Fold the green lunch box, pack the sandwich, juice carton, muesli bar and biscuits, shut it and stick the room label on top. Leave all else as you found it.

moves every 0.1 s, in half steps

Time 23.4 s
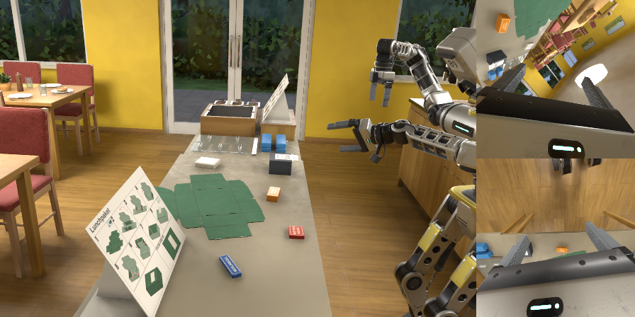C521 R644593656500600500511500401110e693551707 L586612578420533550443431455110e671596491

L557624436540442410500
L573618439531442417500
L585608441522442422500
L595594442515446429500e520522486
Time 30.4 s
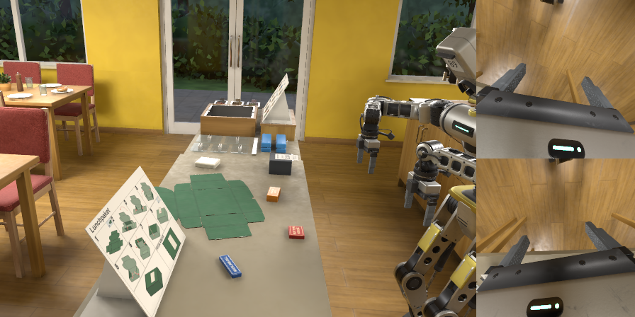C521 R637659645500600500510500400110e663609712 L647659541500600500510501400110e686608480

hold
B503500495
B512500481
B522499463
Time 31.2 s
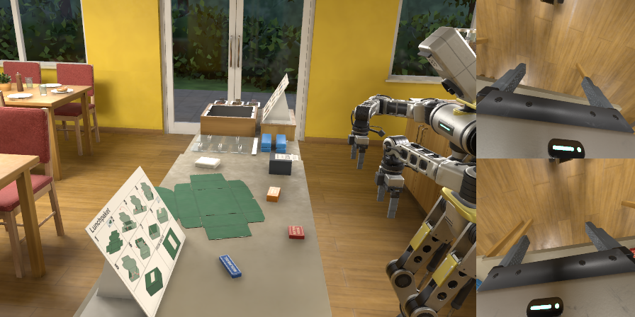C521 R631659659500600500494500400110e668609721 L625659554500600500494500400110e654608488

R502500498 B507500497
B515500502
B528500501
B540500500
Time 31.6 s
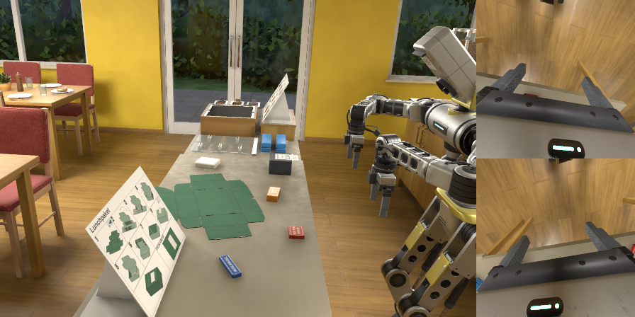C521 R625659659500600500494500400110e661609721 L618659555500600501494501400110e647608488

B550500500
B557500500
R498500500 B561500500
B563500500
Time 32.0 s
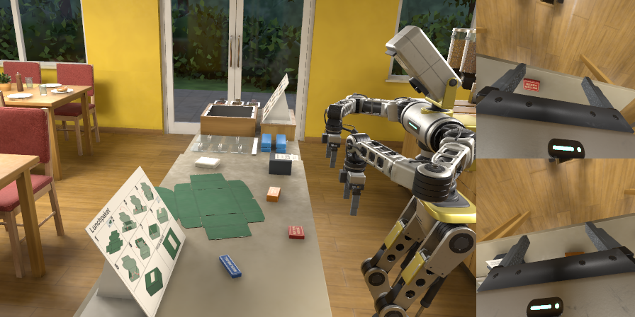C521 R604659661500600500494500400110e637609723 L598659556500600501494501400110e623608490

B562500500
B559500501
B553500501
B545500500
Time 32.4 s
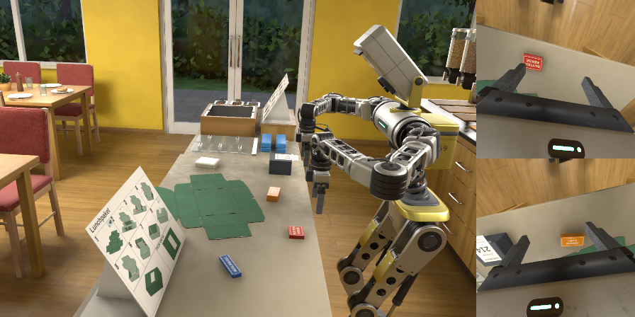C521 R574659662500600500494500400110e611609724 L568659557500600501494501400110e597608491

B535500500
B523500500
B511500500
B506500506
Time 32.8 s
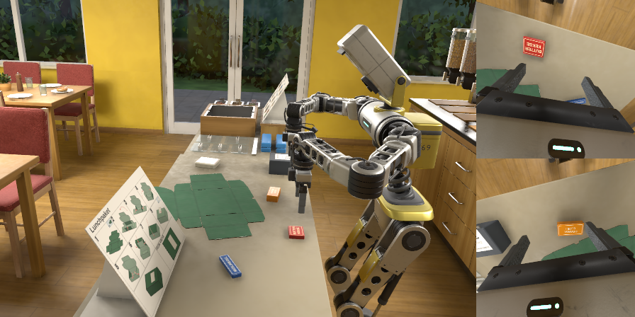C521 R563659663500600500494500400110e600609724 L556659558500600501494501400110e586608492

B510501518
B516501526
B514500522
hold
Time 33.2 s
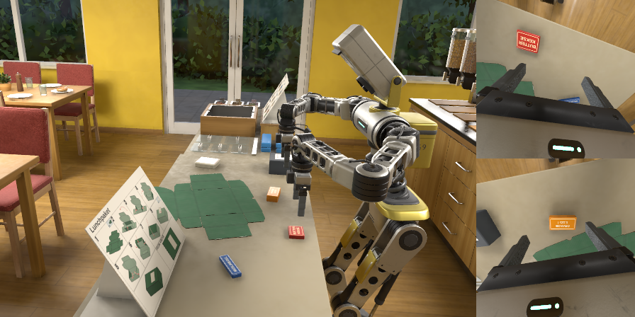C521 R554659657500600500500500400110e587609721 L554660552500600501500501400110e588608488

L504498502498498500500
L504498500
L498500498500500500500
hold
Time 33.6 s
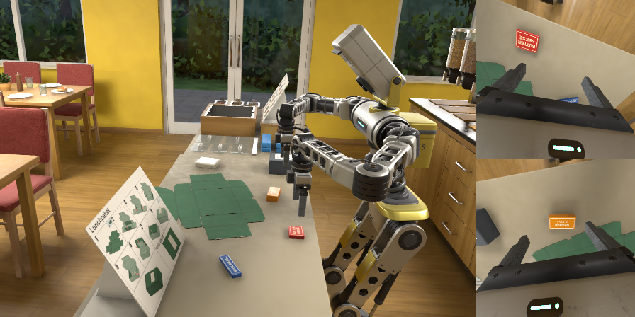C521 R554659657500600500500500400110e587609721 L555659552500600500501500400110e587608488

hold
R496510498500478500473 L504508512500522500480
R490518496500458500500 L506516524500546500500
R488522496500450500500 L506520528500554500500
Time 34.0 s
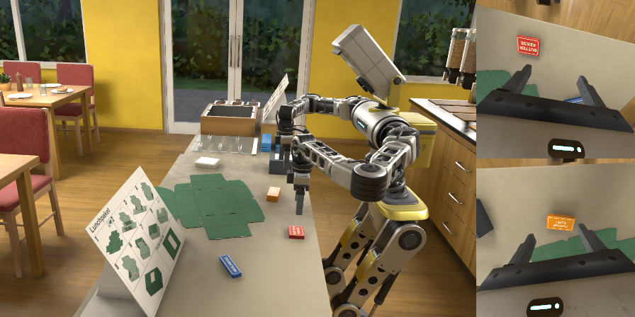C521 R553661657500600500516500401083e587610721 L555661555500600500484500401090e586609489

R490522496500450500500 L506520528500554500500
R490522496500450500500 L506520528500552500500
R490522496500450500500 L506520526500552500500
R490522496500450500500 L508520526500554500500
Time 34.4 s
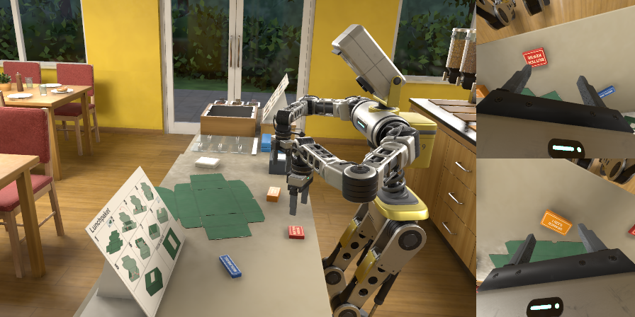C521 R551666656500600500552500415083e585612719 L557665561500600500446500416090e582612493

R490522496500450500500 L508518528500554500500
R490520496500450500500 L506518528500552500500e480504520
R488520496500450500500 L506520526500552500500e482502518
R488522494500450500500 L506518528500552500500
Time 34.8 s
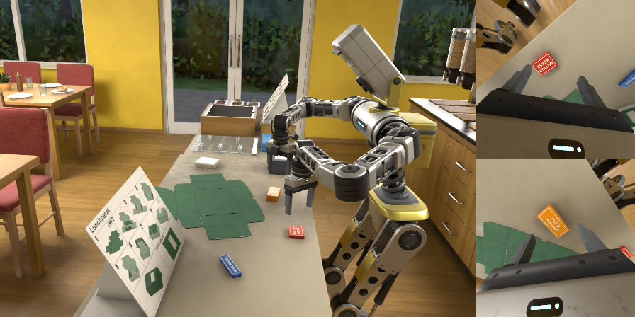C521 R549671655500600500580500440083e584614718 L558670567500600500417500445090e577613497

R490522496500450500500 L506518528500552500500
R490522496500450500500e492500494 L506520526500554500500
R490520496500454500500 L506520526500554500500
R494510498500472502500 L506518528500552500500
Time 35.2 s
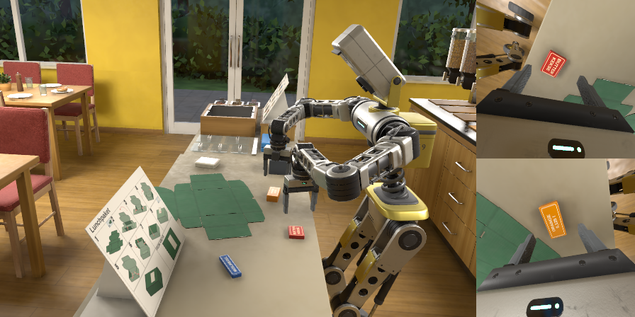C521 R546676654500600500597500474083e582614716 L559674573500600500402500483090e573616502

R498504500 L506518526500548500500
L506512516502530500500
hold
hold
